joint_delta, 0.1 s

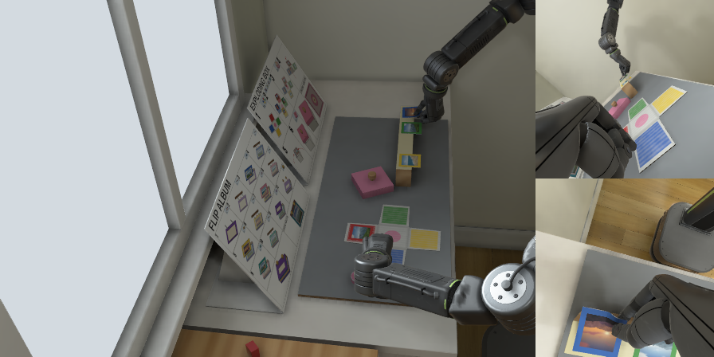R joints 88 71 -122 105 65 -57 -110, 461 -419 838, 67 -36 -65, -62 22 -75, 0, tips 12 33 104, 14 42 105, 6 37 55, -9 34 49, -18 34 44. L joints 47 46 -70 76 132 -55 -93, 491 145 826, 1 -41 -91, -2 91 -41, 0, tips 17 -37 67, 15 -38 104, 5 -37 63, -9 -34 55, -19 -32 50. Torso joints 743. Base. Camera 391 1156 1901, 26 -73 -63, -96 -25 -10

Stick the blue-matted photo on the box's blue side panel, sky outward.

R528450494434629420412500t501507497i501492497m500500499r500501499l500500499 L500499500498500499499500t501499501i500499500m500500500r500501501l500500501 B500500500
